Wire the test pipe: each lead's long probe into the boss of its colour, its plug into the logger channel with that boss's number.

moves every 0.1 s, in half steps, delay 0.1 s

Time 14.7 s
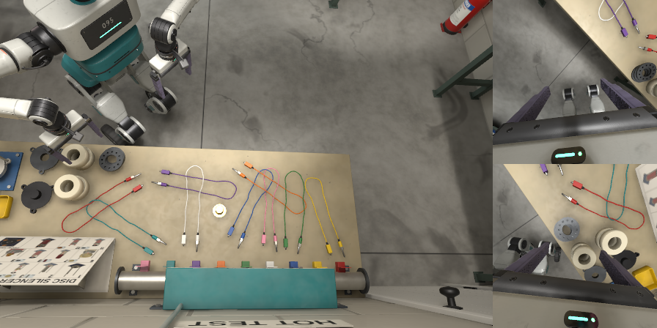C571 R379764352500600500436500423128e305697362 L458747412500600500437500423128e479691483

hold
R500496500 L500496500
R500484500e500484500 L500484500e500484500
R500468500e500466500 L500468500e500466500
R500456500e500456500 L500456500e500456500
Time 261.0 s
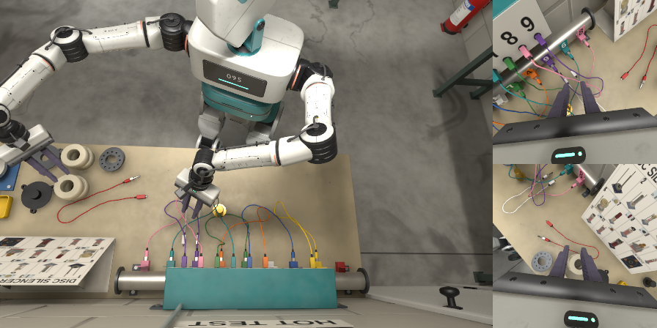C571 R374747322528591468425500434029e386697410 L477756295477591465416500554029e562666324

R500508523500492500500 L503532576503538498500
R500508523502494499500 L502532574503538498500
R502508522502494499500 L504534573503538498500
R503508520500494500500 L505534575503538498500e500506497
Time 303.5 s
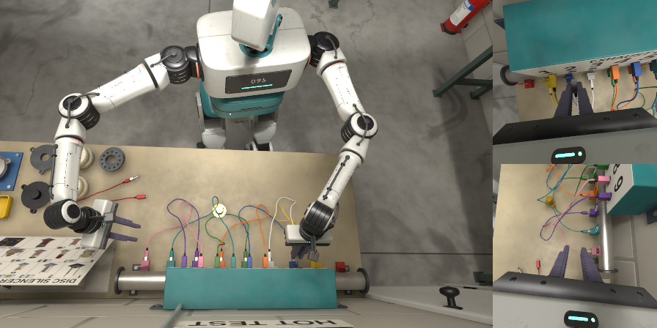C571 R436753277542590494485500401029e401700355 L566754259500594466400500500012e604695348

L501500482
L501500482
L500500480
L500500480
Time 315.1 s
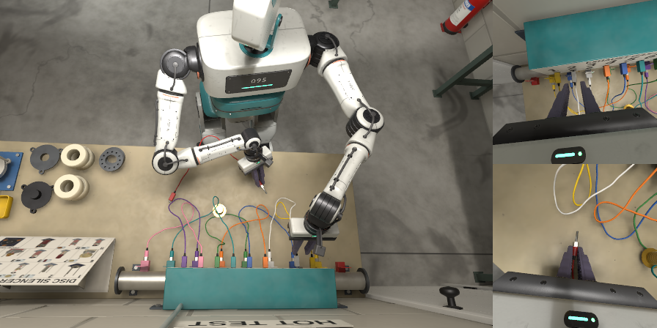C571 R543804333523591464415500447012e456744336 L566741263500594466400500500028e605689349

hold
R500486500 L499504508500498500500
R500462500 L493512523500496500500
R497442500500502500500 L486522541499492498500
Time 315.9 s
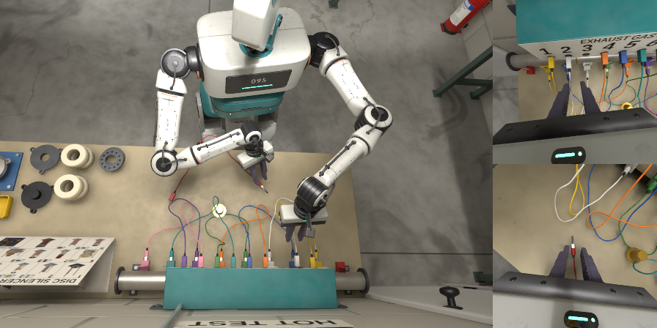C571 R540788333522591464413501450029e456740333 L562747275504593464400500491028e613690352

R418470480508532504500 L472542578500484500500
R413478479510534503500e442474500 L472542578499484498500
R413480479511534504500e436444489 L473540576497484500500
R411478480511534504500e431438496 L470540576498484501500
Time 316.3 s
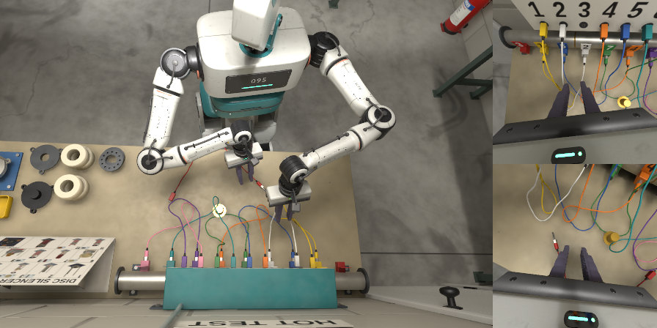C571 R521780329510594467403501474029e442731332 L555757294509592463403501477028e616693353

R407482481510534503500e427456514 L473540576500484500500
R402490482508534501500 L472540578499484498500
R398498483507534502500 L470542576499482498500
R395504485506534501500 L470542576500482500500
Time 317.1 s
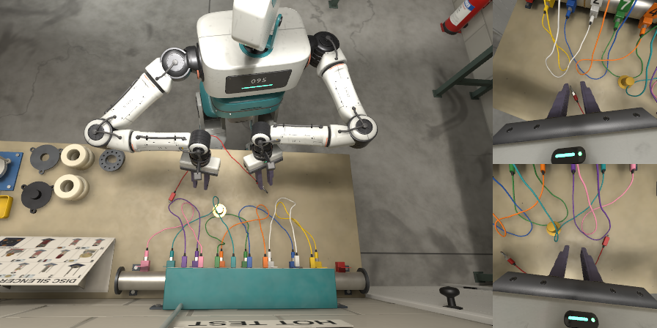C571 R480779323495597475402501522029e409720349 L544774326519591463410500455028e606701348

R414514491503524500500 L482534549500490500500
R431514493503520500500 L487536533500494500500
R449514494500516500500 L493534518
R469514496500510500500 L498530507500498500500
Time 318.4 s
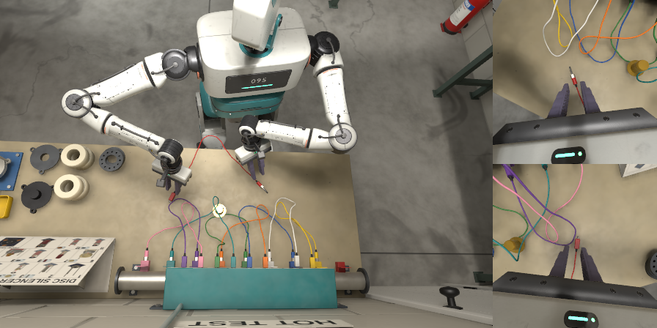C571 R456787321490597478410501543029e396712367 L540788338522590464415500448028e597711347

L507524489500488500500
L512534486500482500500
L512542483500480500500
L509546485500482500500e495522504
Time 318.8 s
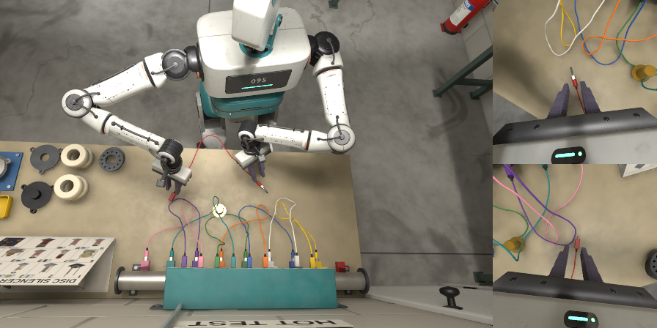C571 R456787321490597478410501543029e396712367 L541792336525590466420500441028e596714347

L507544489500488500500e495520504
R500500500 L507538492500494500500e498518504
L505530496
L502516499
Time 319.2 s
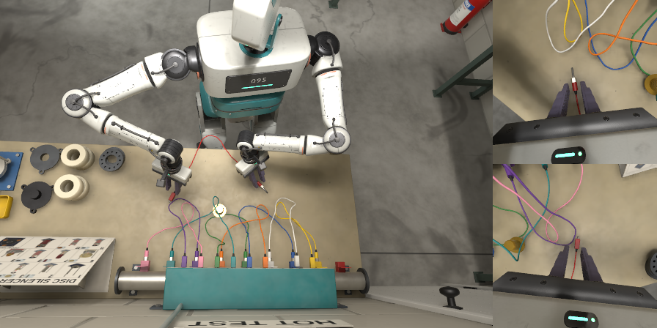C571 R456787321490597478410501543029e396712367 L543802333529591469426501433028e595719348

hold
hold
L500502500500500500471
hold
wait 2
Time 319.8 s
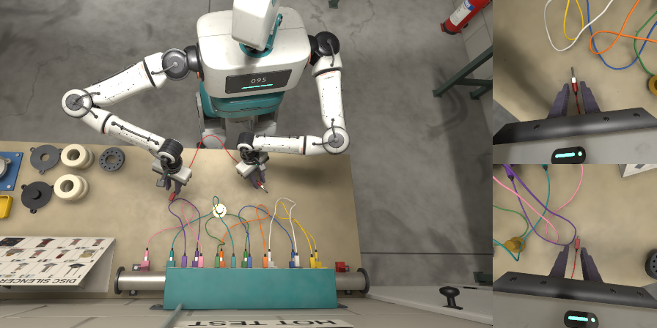C571 R456787321490597478410501543029e396712367 L543804333529590469426500433028e595720348

hold
hold
hold
hold
R496512498494500502500
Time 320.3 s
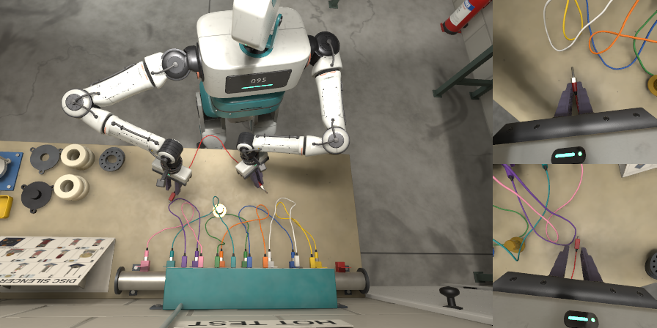C571 R456787321490597478410501543029e396712367 L543804333529590468426500433012e595720348

R493524498486498505500
R489536499482496509500
R486544495479496512500
R489548496481498508500
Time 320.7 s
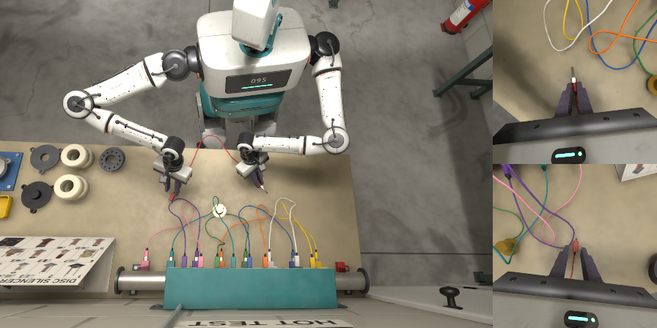C571 R454793320486594468409500541029e395713368 L543804333529590468426500433012e595720348

R492546496485498507500
R494540495
R498532497
R499518498
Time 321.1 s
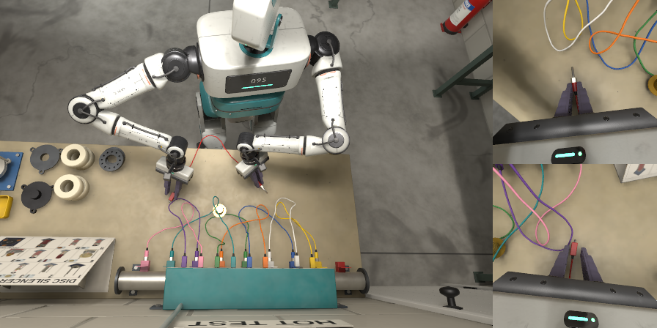C571 R452803319482590460408500540029e397719368 L543804333529590468426500433012e595720348

R500506500499500498500
hold
R500500500500500500471
hold
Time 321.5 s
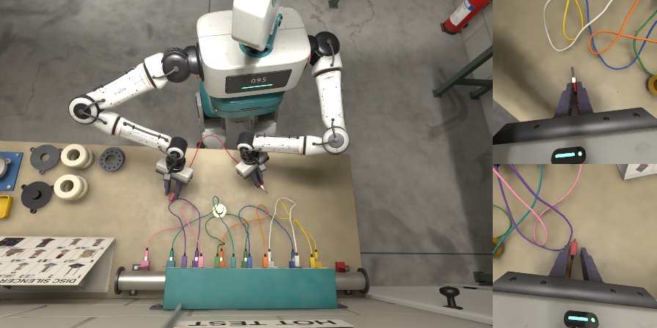C571 R452804319483590459408500540029e397719368 L543804333529590468426500433012e595720348

hold
hold
hold
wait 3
R496474498500500500507 L500474500500500500507
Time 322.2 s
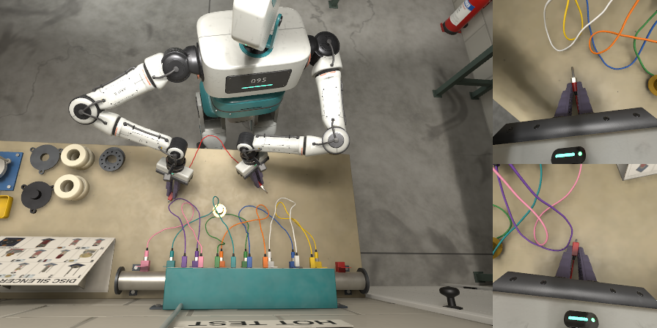C571 R452804319482590459408500540015e397719368 L543804333529590468426500433012e595720348

R489448496 L503444500
R487424487 L506416495500502500500e517450492
R489410476 L512400493500504500500e524442494
R493408468498496501500 L523394487500506500500e533438500
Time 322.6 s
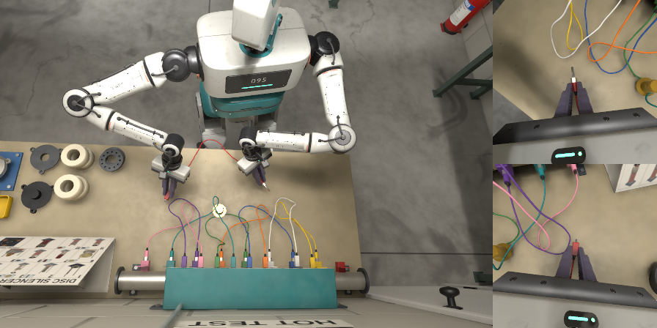C571 R450791317483590459408501540015e395714370 L544790332528590468425500434012e598714348

R503410462498492501500 L531396484500508497500e538430503
R520414457498484501500 L537398479500512497500
R534418453498478501500 L540400477499512498500e550410519
R542418450497474502500 L541400478499512498500e548410526
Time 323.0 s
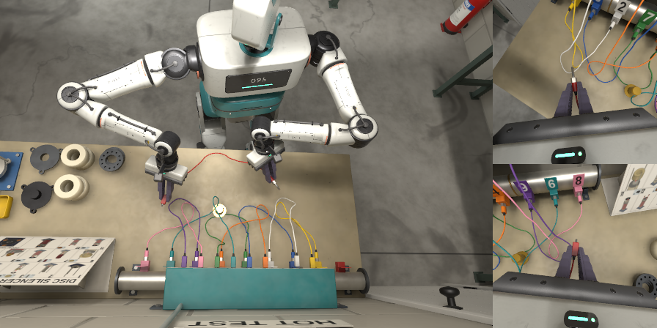C571 R453771308486589457405501531015e394708370 L551767328526590466420500440013e607700348

R545416447497472502500 L541398478499512498500
R546416449498472501500 L544404476500514500500
R546416449497472500500 L554410471499514498500
R552420450496474501500 L567424466499516498500
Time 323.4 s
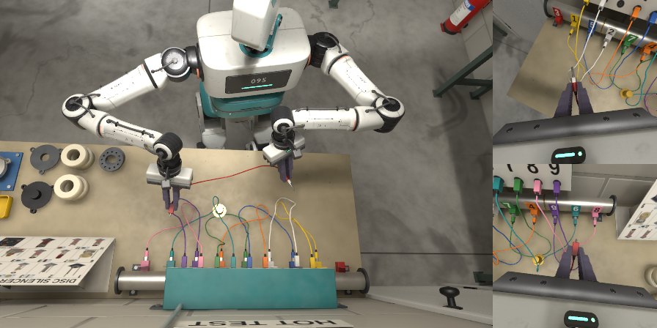C571 R464751295497589454400500508015e400708357 L562743322522590462414500450013e622682358

R559426452496476501500e546488439 L578444460499520498500
R572436456497482500500 L591470454499522498500
R586450464497488500500 L597490452499522498500
R595466472 L597504452500522500500
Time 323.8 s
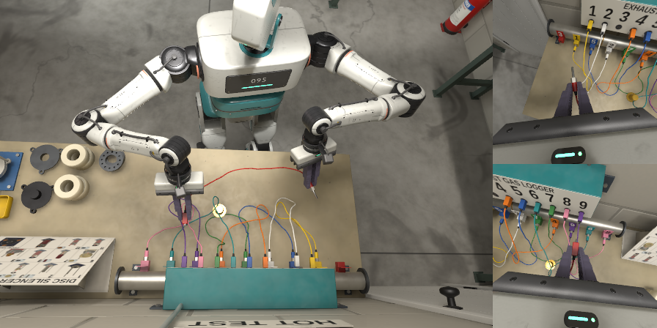C571 R477738287503588453400500494015e409707346 L579735314517590459407500462013e635682367

R600478478 L597510452500522500500
R603486483500502500500e591476442 L596512454499520498500
R605492485500504500500e589464451 L590512456499520498500
R605492485499504498500e592470459 L575524460499518498500
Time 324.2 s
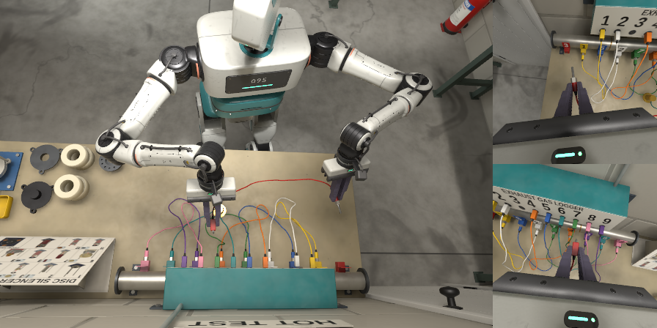C571 R499733282502588453400499494015e428704331 L600737303510590457403500477013e648688380

R604492487499504498500e588466470 L559540462499516498500
R603494486499504498500e591464477 L538562468499512498500
R605496485499504498500e596474484 L524582472502508499500
R603510483 L517596469502508499500
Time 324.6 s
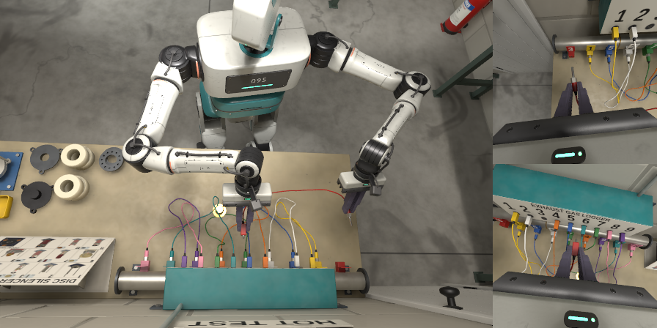C571 R522732278500588452400499498015e449696323 L611748296505590456401500488013e651694385

R598524480502502499500 L514602469500510500500
R587550478 L514604469500508500500
R576566477502502499500 L514604469500508500500
R560572476503500498500 L512598470500508500500e487534483
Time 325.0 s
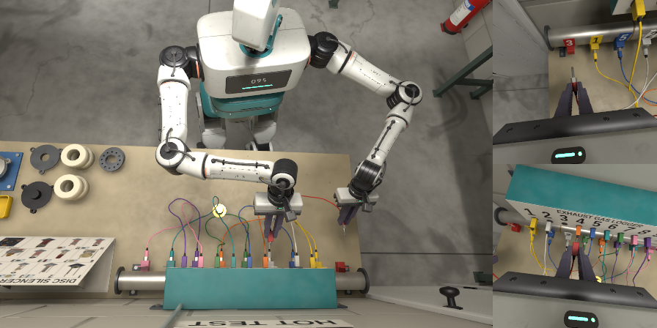C571 R543739273499589454400499500015e471696322 L615770288503590457400500494013e650703383

R548568478 L511590471500508500500e484528479
R534554476 L508570471500506500500
R522538473502500499500 L505548471498504501500
R510522474 L502524473
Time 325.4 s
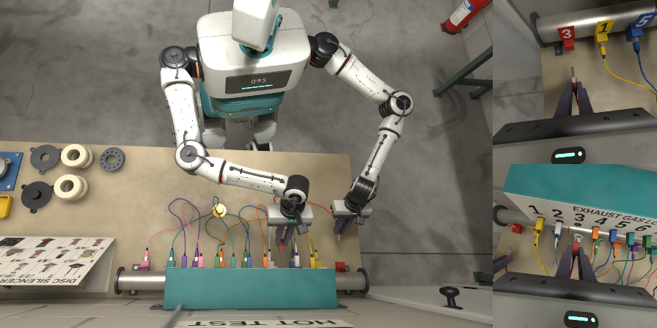C571 R553753267500590456400500500015e484702324 L618789281500590457400500500013e646711377

R504510479 L500510477
R501504484 L499504483
R500502490 L500502490
L499500496
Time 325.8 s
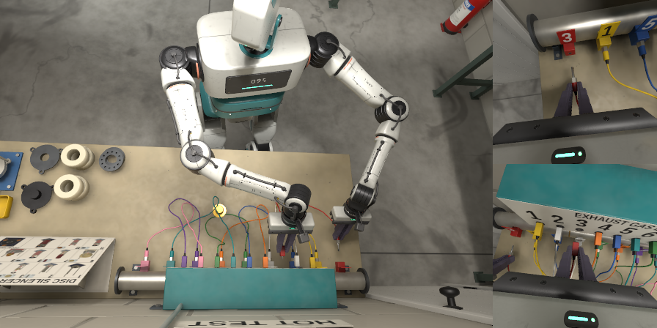C571 R553754264500590456400500500015e486703325 L618791277500590457400500500013e644712375

hold
hold
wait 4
R497498500
hold
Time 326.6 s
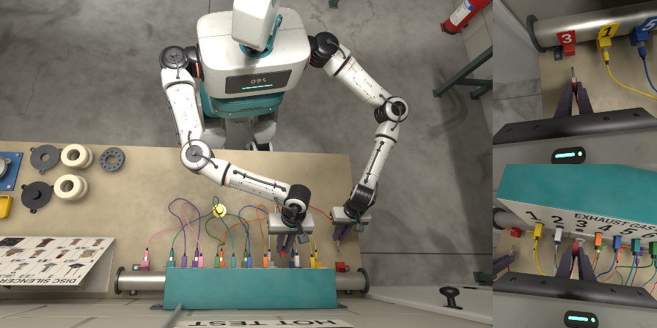C571 R553754264500590456400500500015e486703325 L617791277500590457400500500013e643713374

R500500500
hold
L500500497502500499490
L501500482
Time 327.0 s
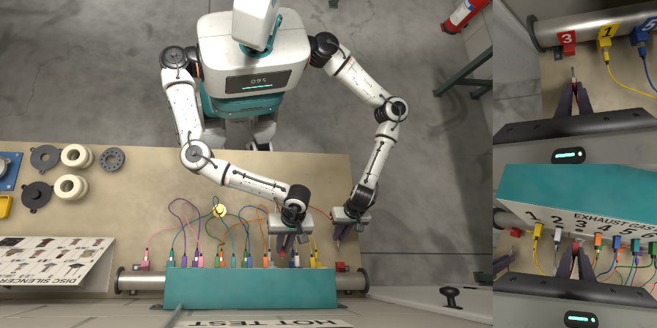C571 R553754264500590456400500500015e486703324 L617791277500590457400500500013e643713374

L501498466
L501500466
L500500474
L500500480
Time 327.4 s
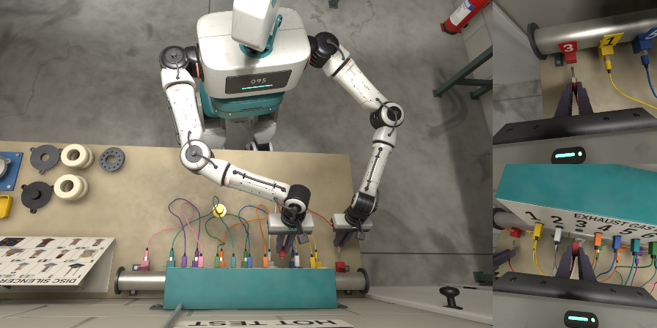C571 R553754264500590456400500500015e486703324 L618791271500591458400500500012e639713370

L499498483
hold
L500500497
hold
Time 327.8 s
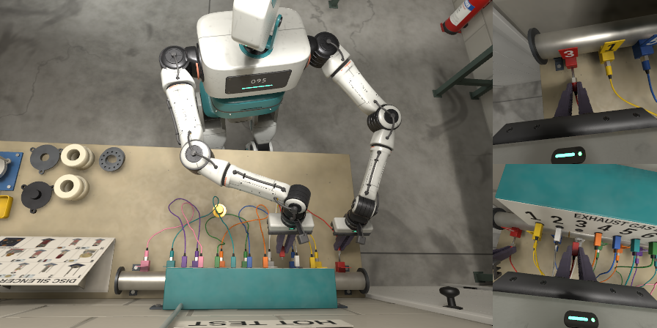C571 R553754264500590456400500500015e486703324 L618791268500591458400500500012e636714367

hold
L500500487
L500500474
L501500472
L501500472
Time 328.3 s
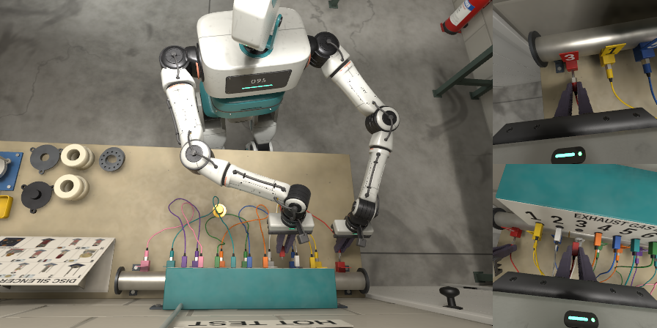C571 R553754264500590456400500500015e486703324 L618791265500591458400500500012e633714364

L501500469
L500500470
L501500472
R499504496 L499500476
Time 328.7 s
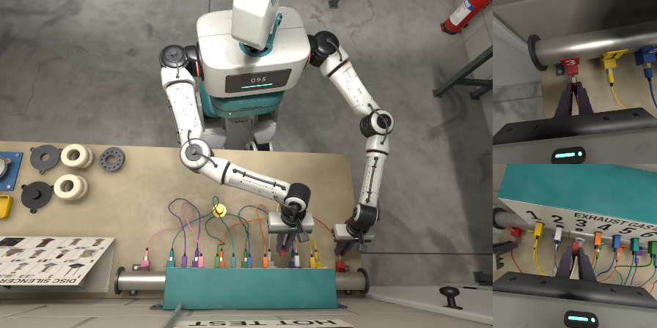C571 R553754264500589455400500500015e486703325 L618791262500592460400500500012e629715361

hold
R502500499 L501500484
hold
hold
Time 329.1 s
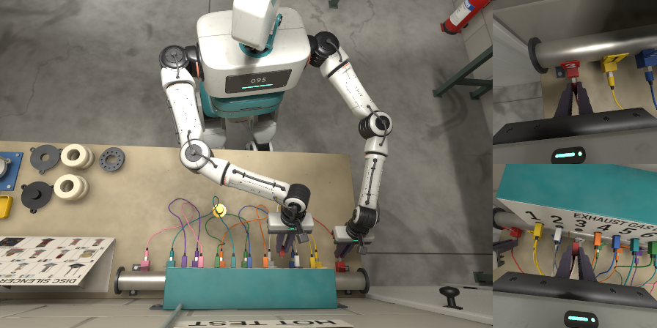C571 R553754264500590455400500500015e486703324 L618791261501591459400501500012e629715361

L499498483
L500498480
hold
hold
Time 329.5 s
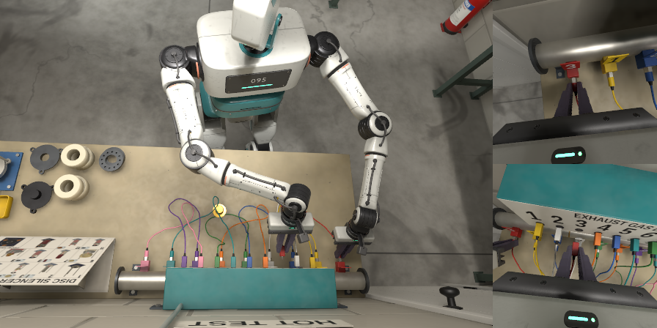C571 R553754264500590455400500500015e486703324 L618791261500591460400500500012e628715361

L501500492
L499500498
L500498503
L499498508
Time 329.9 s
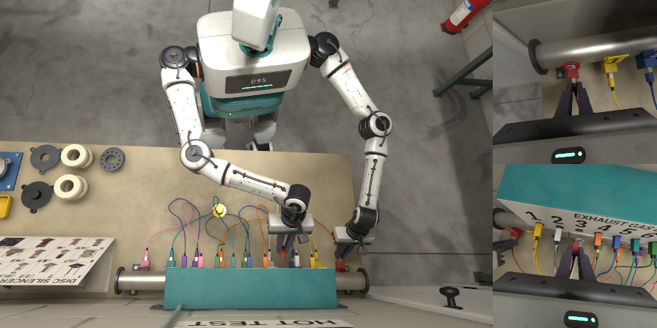C571 R553754264500590456400500500015e486703324 L618791260501591459400501500012e629715361

hold
hold
hold
L500500497
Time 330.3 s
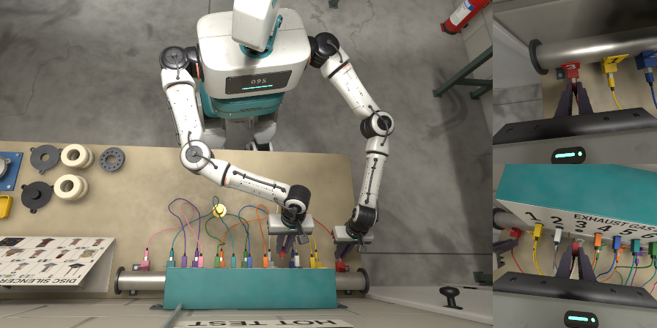C571 R553754263500590456400500500015e486703324 L618791260501590457400501500012e630715362

L500500487
L501500482
R500504497 L501500479
L501500479
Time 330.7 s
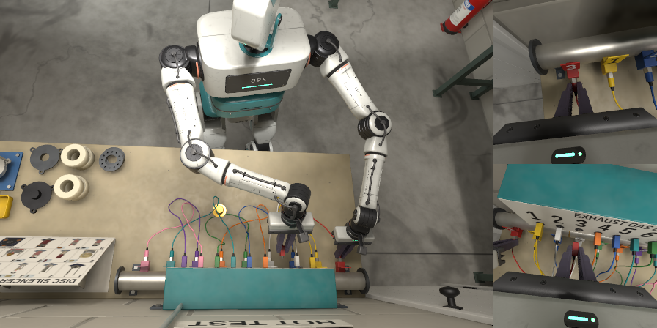C571 R553754264500589455400500500015e486703325 L618791260500591459400500500012e628715361

R499504496 L500500480
L499500486e500494500
L499500493e508492504
L499500498
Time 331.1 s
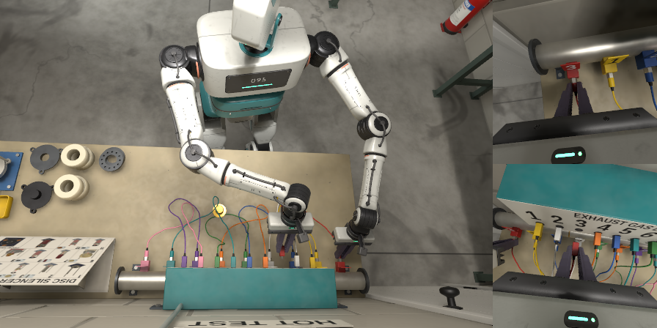C571 R553754264500590456400500500015e486703324 L618791260500591459400501500012e628714361

L500500503
L500500503
hold
hold
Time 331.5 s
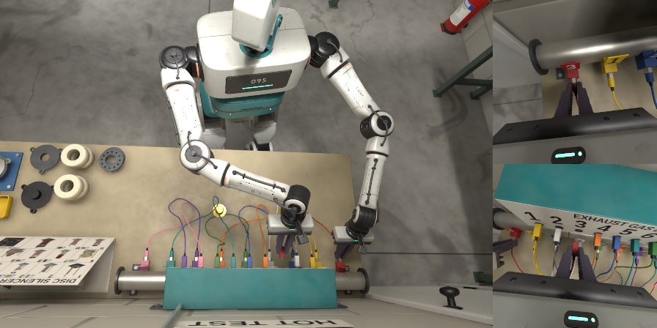C571 R553754263500590456400500500015e485703324 L618791260500591458400501500012e630714362

L500500503500500500517
hold
hold
hold
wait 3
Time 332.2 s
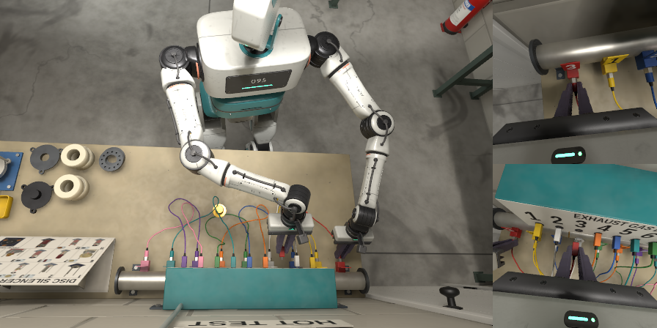C571 R553754263500590456400500500015e486703324 L618791260501590457400501500014e630714362

hold
L501488504
L501468514
L500452526
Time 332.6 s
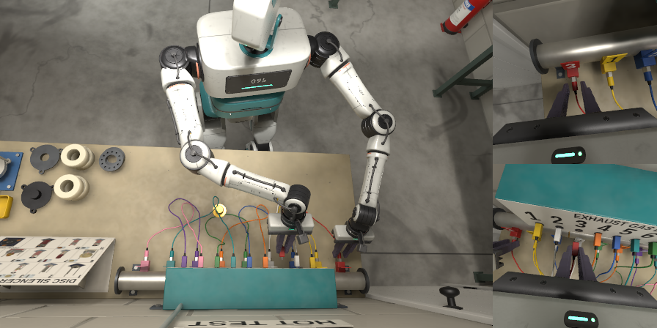C571 R553754263500590456400500500015e486703324 L618788262501590457400501500029e632713363

L499446534
L493452541
L486464544
L482478542
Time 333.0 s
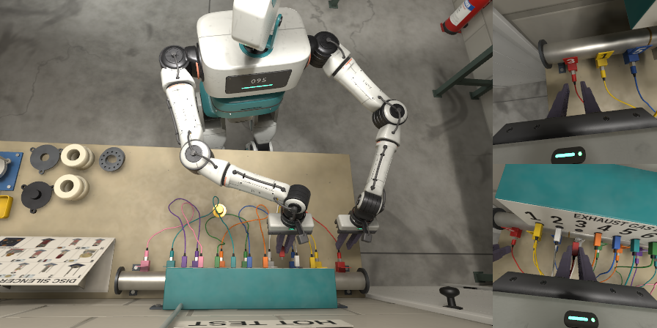C571 R553754264500590456400500500015e486703324 L617778270501590457400501500029e639709368

L484488535
L487494523
L495496509e505492506
Le501494502
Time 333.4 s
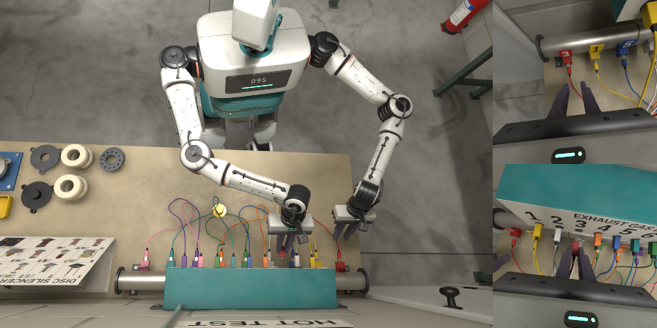C571 R553754264500590456400500500015e486703324 L614775276501590457400501500029e643707373

L500500500
hold
hold
R498500481500500500490
R495502464
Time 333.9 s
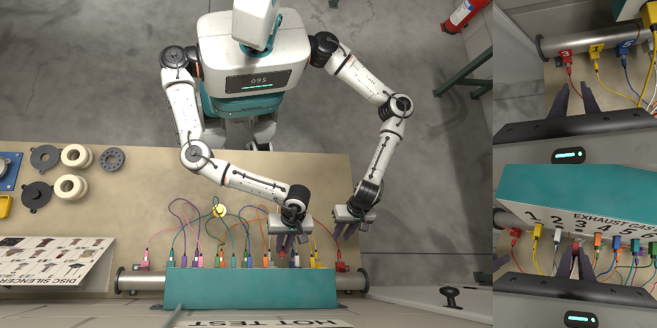C571 R553754264500590456400500500015e486703324 L614775276501591457400501500029e643706373

R496502465
R500500474
R501498479498500501500
R500496477
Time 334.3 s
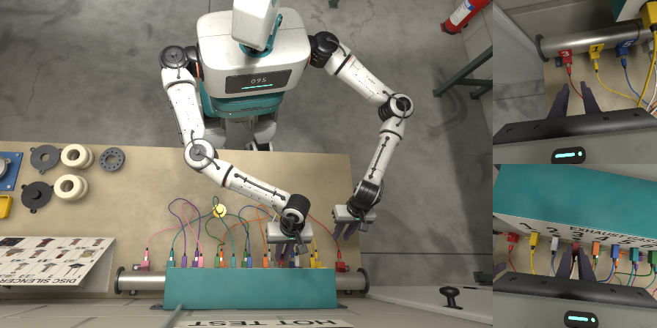C571 R552755257500590457400500500015e490702326 L614775276501591457400501500029e643706373

R501498472
R501498469
R500498470
hold
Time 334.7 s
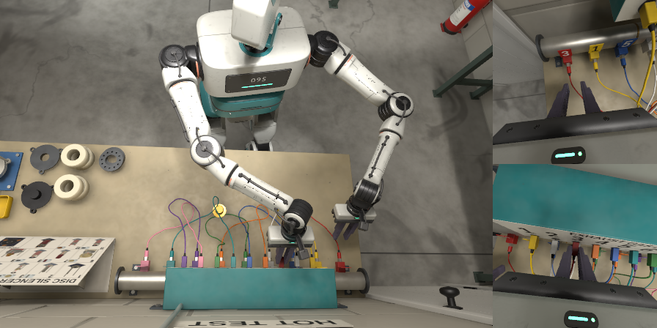C571 R552755255499591458400499501015e493701327 L614775276501590457400501500029e643706373

hold
R499498473
R500498470
L500504497
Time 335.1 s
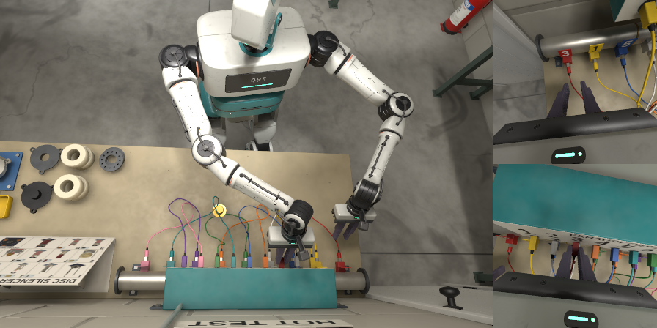C571 R552755255499591459400499501015e494701327 L614775277501590457400501500029e643706373

hold
R501498482
R499498493
R499498498
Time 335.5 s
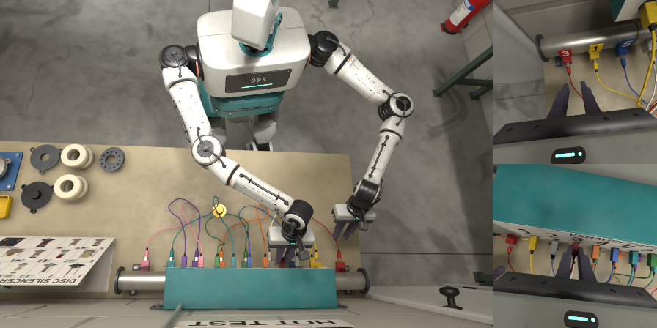C571 R552755255499591457400499501015e492702327 L614775276501591457400501500029e643706373

R500498503
hold
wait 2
R501496504500500500514
hold
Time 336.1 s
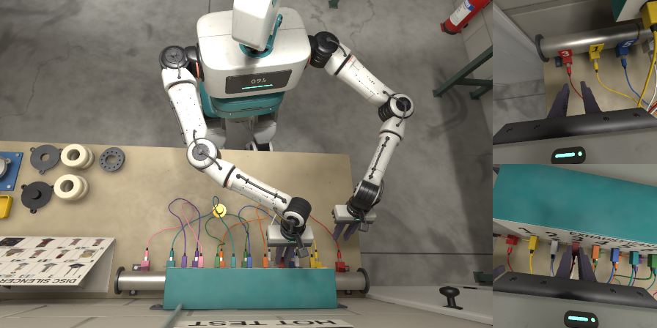C571 R552755255500590456400500500015e490702326 L614775276500591458400500500029e643706373

hold
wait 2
R501496504
hold
hold
